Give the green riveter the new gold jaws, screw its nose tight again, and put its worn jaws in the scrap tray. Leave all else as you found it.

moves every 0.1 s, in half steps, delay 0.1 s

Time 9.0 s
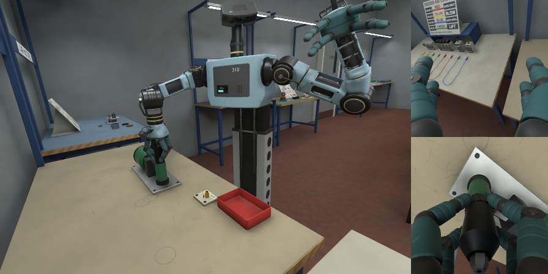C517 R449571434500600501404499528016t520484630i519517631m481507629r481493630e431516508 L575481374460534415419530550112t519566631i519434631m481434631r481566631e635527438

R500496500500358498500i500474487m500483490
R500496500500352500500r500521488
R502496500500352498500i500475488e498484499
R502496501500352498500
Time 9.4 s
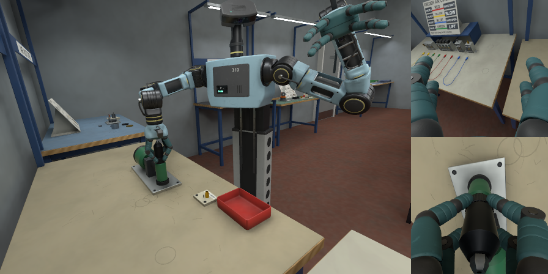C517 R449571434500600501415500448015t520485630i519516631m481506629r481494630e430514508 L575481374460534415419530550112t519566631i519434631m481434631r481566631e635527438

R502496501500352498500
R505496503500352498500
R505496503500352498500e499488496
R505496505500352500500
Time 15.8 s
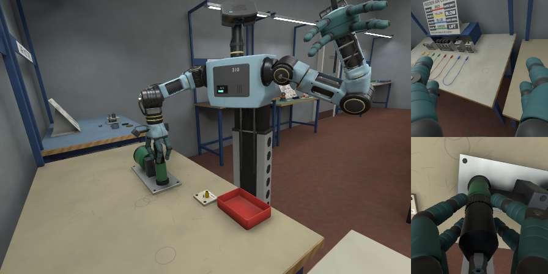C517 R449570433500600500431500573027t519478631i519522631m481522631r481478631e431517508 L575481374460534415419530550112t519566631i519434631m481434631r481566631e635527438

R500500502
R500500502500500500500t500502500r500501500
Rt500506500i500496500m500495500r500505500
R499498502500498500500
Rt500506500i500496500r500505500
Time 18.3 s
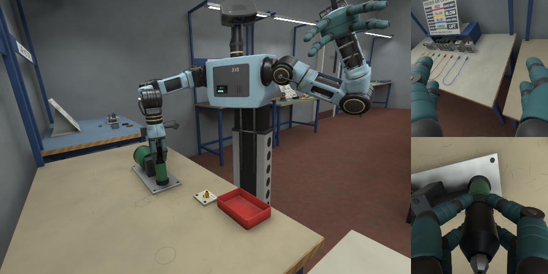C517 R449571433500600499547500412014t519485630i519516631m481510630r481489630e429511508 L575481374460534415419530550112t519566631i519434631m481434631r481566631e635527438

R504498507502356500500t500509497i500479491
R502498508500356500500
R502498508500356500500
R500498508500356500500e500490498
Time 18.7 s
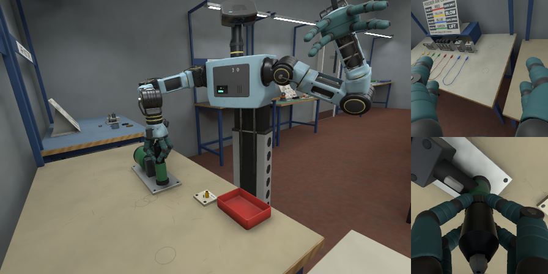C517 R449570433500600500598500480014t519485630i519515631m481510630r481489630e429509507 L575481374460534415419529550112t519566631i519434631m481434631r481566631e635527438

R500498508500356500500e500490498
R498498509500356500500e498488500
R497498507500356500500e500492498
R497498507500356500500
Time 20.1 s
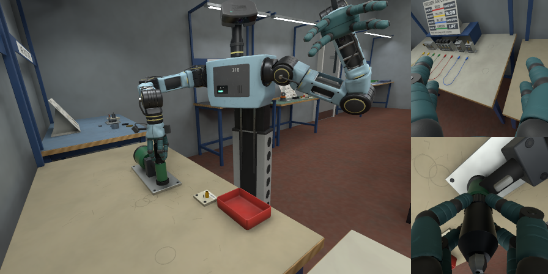C517 R450570433500600500507500600015t520484630i519515631m481510630r481488630e429507507 L575481374460534415419530550112t519566631i519434631m481434631r481566631e635527438

R497498503500514500500t500496500i500504500m500504500r500496500
R497498503500532500500m500504500
R497498503500556500500r500497500e500496500
R497500503500590502500r500498500
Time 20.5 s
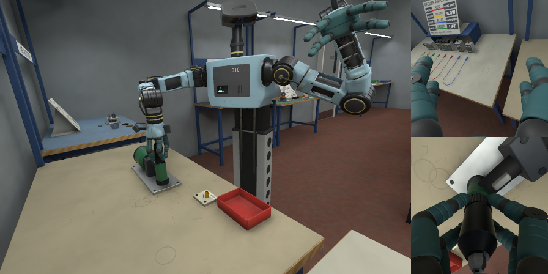C517 R449570433500600500514500599022t520480630i519518631m481513630r481485630e429507507 L575481374460534415419530550112t519566631i519434631m481434631r481566631e635527438

R497500503500620502500t500501500r500498500
R499500502500636502500
R499500504500642500500e501506498
R499500504500644500500m500498499
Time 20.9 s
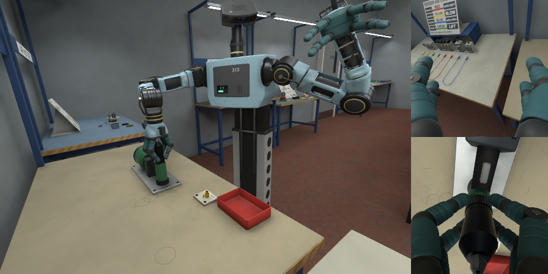C517 R449570433500600500577500564023t520480630i519519631m481516630r481482630e429508507 L575481374460534415419530550112t519566631i519434631m481434631r481566631e635527438

R499498504500644500500r500501500
R499498502500644500500
R499498504500644500500m500497499e501504498
R499500504500644500500m500496499
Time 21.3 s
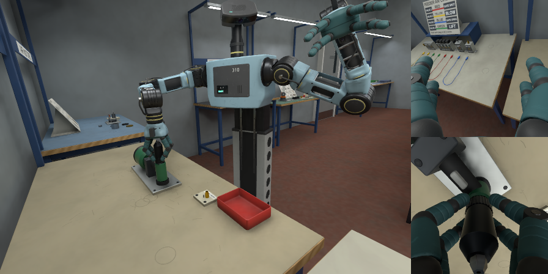C517 R449570433500600500600500493023t520481630i519520631m481517630r481482630e429509507 L575481374460534415419530550112t519566631i519434631m481434631r481566631e635527438

R499500504500642500500
R499500504500642500500
R499500504500644500500m500495498r500501499e502508500
R499500504500644500500m500494498
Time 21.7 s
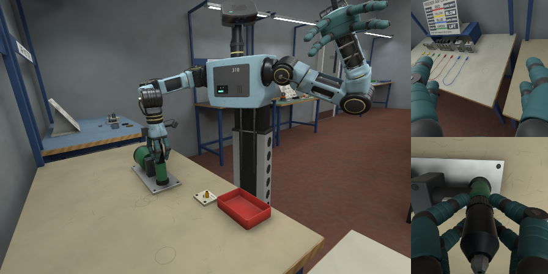C517 R449570433500600500550500413023t520481630i519520631m481517631r481482630e429510507 L575481374460534415419530550112t519566631i519434631m481434631r481566631e635527438

R499498504500644500500r500501500
R501498504500644500500m500493498
R501498504500644500500e502508500
R501500504500642500500
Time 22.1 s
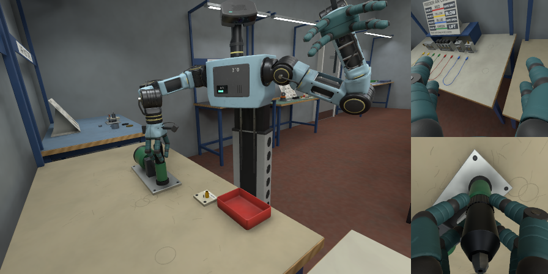C517 R449570433500600500466500406023t520481630i519520631m481516630r481483630e430512507 L575481374460534415419530550112t519566631i519434631m481434631r481566631e635527438

R501500504500642500500m500494498
R501500504500642500500
R503498503500644502500r500499500e502508501
R503498503500644502500
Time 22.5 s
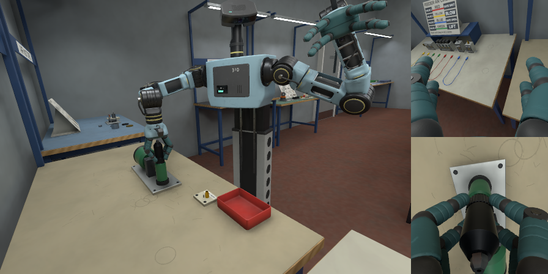C517 R449570433501600500411501455023t520481630i519520631m481513629r481483630e430514508 L575481374460534415419530550112t519566631i519434631m481434631r481566631e635527438

R502498501500644502500m500497499
R500500502500644500500m500498499
R500500502498634500500e503510497
R500500502498594500500m500499500
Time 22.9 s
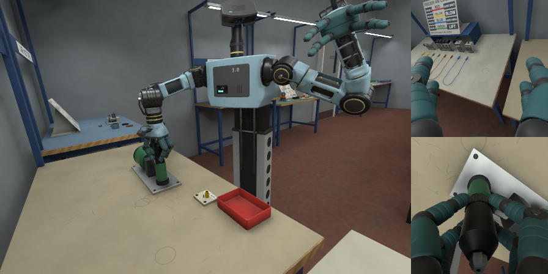C517 R449570433500600501408500540023t520481630i519520631m481513629r481483630e431516508 L575481374460534415419530550112t519566631i519434631m481434631r481566631e635527438

R500498502500548500500
R500498502500516500500
Rm500499500
Rm500499500
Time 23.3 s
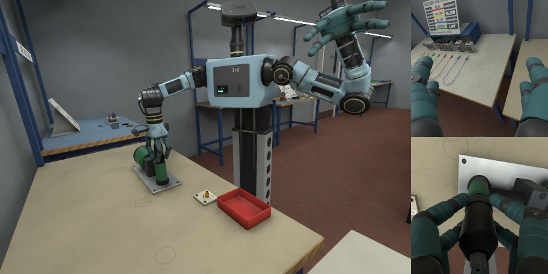C517 R449570433500600500432500573023t520481630i519520631m481513630r481483630e431517508 L575481374460534415419530550112t519566631i519434631m481434631r481566631e635527438

Rt499503501i500496500m500502501r500503501
Rm500503501
R499500502500498500500t499503501r500503501
R499500502500496500500t500499500i500501500r500505500
R499500504500496500500t500501500i500499500m500499500r500502500
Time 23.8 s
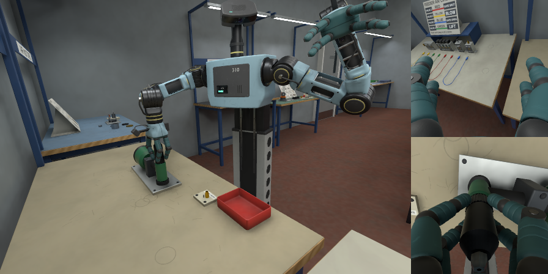C517 R449570433500600500432500573018t519483631i519517631m481516631r481485631e431517508 L575481374460534415419530550112t519566631i519434631m481434631r481566631e635527438

R499500504500494500500t500506497i500491497m500492497r500508496
R499500504500488500500t500510497i500485495m500486495r500514494
R499500504500472500500t500509497
R499498504500450500500m500490496
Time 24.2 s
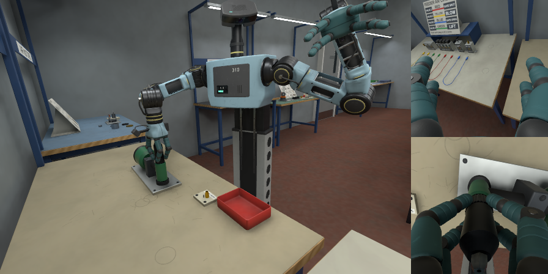C517 R449570433500600500430500571016t519484630i519516631m481514630r481486631e431517508 L575481374460534415419530550112t519566631i519434631m481434631r481566631e635527438

R499498502500416500500
R500498502500386500500m500492497
R500498502500366500500t499509497i500486494m500490496r500513494e496484501
R500498502500358498500t499510496i500484493m500488495r500515493
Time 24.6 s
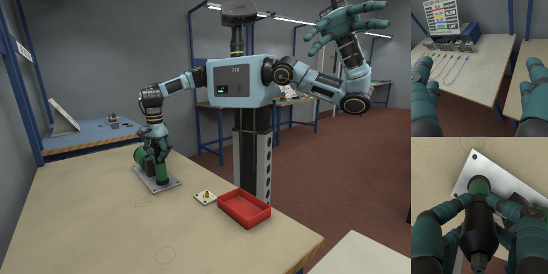C517 R449570433500600501406500534014t520485630i519515631m481512630r481488630e431516508 L575481374460534415419530550112t519566631i519434631m481434631r481566631e635527438

R500498502500356498500t499511496i500481492m500486494r500516493
R501498504500356498500
R501498504500356498500t499510496r500515493e498488499
R501498504500356500500i500482492m500485493
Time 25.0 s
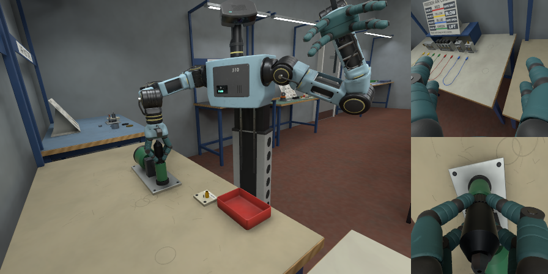C517 R449570433500600500413500451013t520486630i519516631m481512630r481489630e430514508 L575481374460534415419530550112t519566631i519434631m481434631r481566631e635527438

R503498503500356500500
R503498503500356500500
R503498503500356498500e499488496
R503498505500356498500i500480491
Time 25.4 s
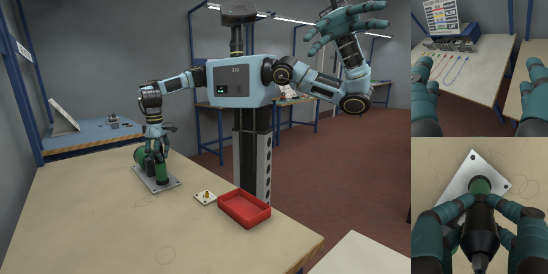C517 R449570433500600500482500402013t520487630i519516631m481512630r481489630e430512507 L575481374460534415419530550112t519566631i519434631m481434631r481566631e635527438

R503498505500356500500
R503498505500356500500
R503498505500356500500e500490498
R504498507500356500500
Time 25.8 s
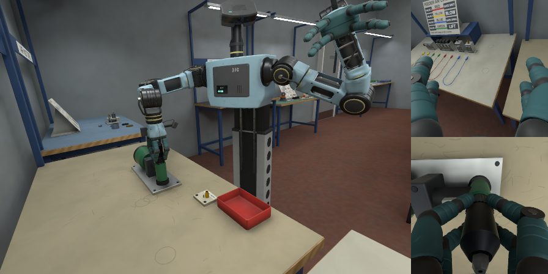C517 R449570433500600500555500416013t519486630i519516631m481512630r481489630e429510508 L575481374460534415419530550112t519566631i519434631m481434631r481566631e635527438

R504498507500356500500
R502498508500356500500
R502498508500356502500e501492496
R500498508500356502500e500488498
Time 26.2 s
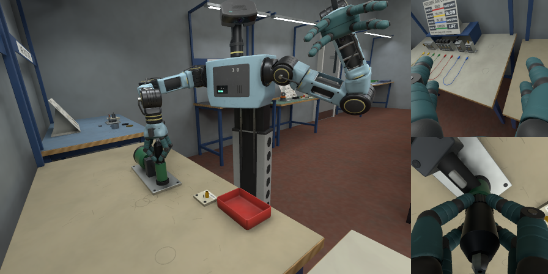C517 R449570433501600500600499499013t519486630i519515630m481511630r481489630e429509507 L575481374460534415419530550112t519566631i519434631m481434631r481566631e635527438

R500498508500356502500e500488498
R500498508500356500500e500490498
R497498507500356500500
R497498507500364500500i501482492m501487494r501515493
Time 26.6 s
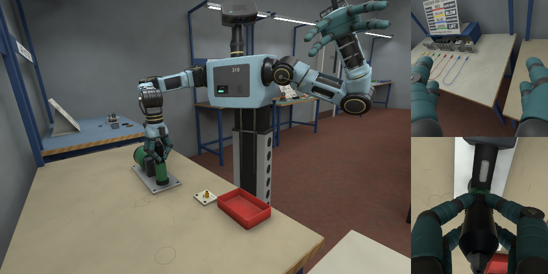C517 R449570433500600500565500576013t519486630i519515630m481511629r481489630e429507507 L575481374460534415419529550112t519566631i519434631m481434631r481566631e635527438

R497498507500404500500
hold
R497498505500484500500
hold
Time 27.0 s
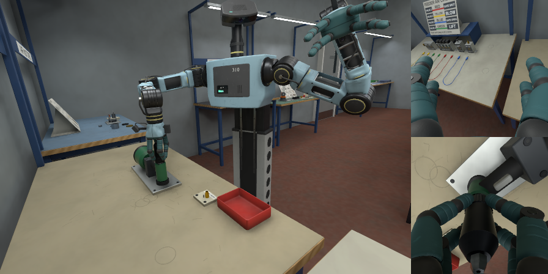C517 R449570433500600500508500600013t520486630i519515630m481511629r481489630e429507507 L575481374460534415419530550112t519566631i519434631m481434631r481566631e635527438

hold
hold
R499498504500500500500
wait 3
R499498504500504500500t499509496i501484493m501489495r501513494
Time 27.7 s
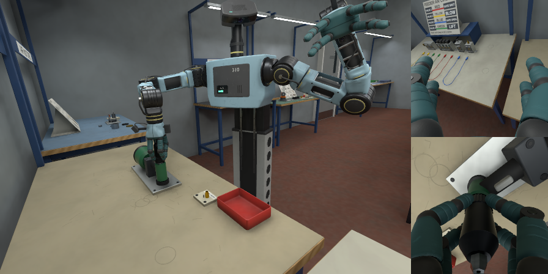C517 R449570433500600500505500600013t520486630i519515630m481511629r481489630e429507507 L575481374460534415419530550112t519566631i519434631m481434631r481566631e635527438

R497498505500506500500t499504499i500493498m500495498r500505498
R497498505500510500500t500499500i500501500m500501500r500499500
R497498505500516500500t500498500i500503500m500503500r500498500
R497498505500532500500t500496500i500505500m500505500r500496500
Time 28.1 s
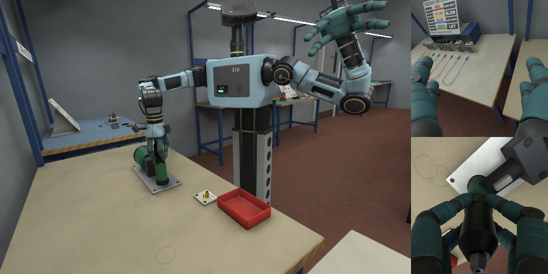C517 R450570433500600500509500600016t520483631i519516631m481512630r481487631e429507507 L575481374460534415419530550112t519566631i519434631m481434631r481566631e635527438

R497498503500556502500
R497498503500590502500i500502500
R497500503500620502500r500498500
R499500502500636500500e500504502
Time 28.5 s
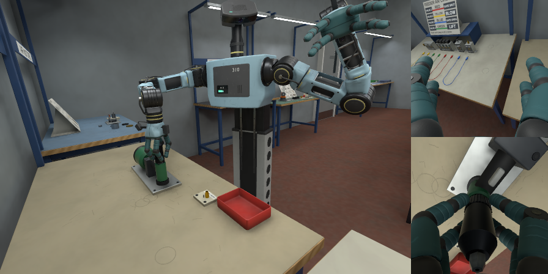C517 R449570433500600500545500589023t520480631i519520631m481516630r481483631e429507507 L575481374460534415419530550112t519566631i519434631m481434631r481566631e635527438

R499500504500642500500t500501500
R499498504500644500500r500500499
R499498504500644500500
R499500502500644500500e501504498
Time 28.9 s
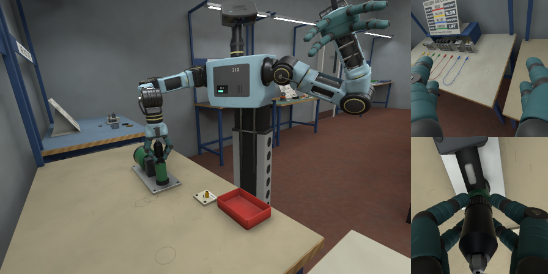C517 R449570433500600500597500525023t520481631i519520631m481517630r481482630e429509507 L575481374460534415419530550112t519566631i519434631m481434631r481566631e635527438

R499500502500644500500
R499500502500644500500r500501500
R501498504500642500500m500498499r500501500
R501498504500642500500m500497499e502506500
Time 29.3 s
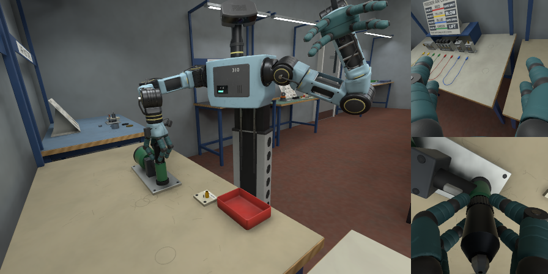C517 R449570433500600500581500442022t520481631i519520631m481518630r481482630e429510507 L575481374460534415419530550112t519566631i519434631m481434631r481566631e635527438

R499498504500642500500m500497499
R499498502500644500500m500496499
R499500504500644500500
R501500504500644500500e502508500
